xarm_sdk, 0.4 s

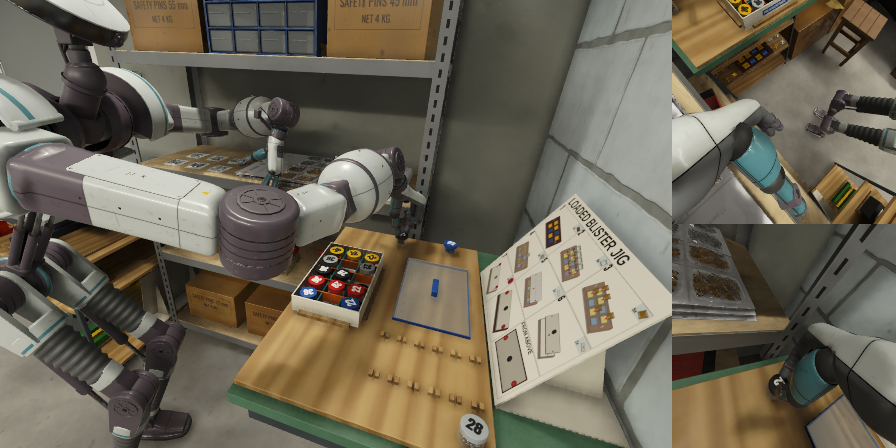R 885 149 907, -2 4 -100, 91 42 0, 3, tips 21 40 153, 24 74 155, 9 54 84. L 383 348 984, -73 14 -67, -51 53 67, 119, tips 21 14 152, 30 -130 154, 6 -130 154. Base. Camera 645 -735 1352, 3 90 -44, 100 -2 4
right.set_servo_cartesian([884.6, 148.9, 906.8, -179.9, -2.3, 114.8])
right.set_gripper_position(24)
right.move_thumb(21.2, 40.4, 153.3)
right.move_index(23.8, 74.4, 154.8)
right.move_middle(9.1, 53.7, 83.6)
left.set_servo_cartesian([383.0, 347.7, 984.1, 134.6, -18.5, -118.3])
left.set_gripper_position(850)
left.move_thumb(21.4, 13.5, 151.9)
left.move_index(29.9, -129.6, 153.6)
left.move_middle(5.8, -130.1, 154.5)
base.move(0.0, 0.0, 0.0)

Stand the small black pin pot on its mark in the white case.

right.set_servo_cartesian([869.1, 122.5, 961.1, -180.0, -2.4, 114.8])
right.set_gripper_position(0)
right.move_thumb(22.2, 45.9, 152.3)
right.move_index(24.8, 68.9, 153.8)
right.move_middle(9.1, 55.3, 81.5)
left.set_servo_cartesian([382.6, 347.9, 984.1, 134.6, -18.5, -118.3])
base.move(0.0, -0.1, 0.0)
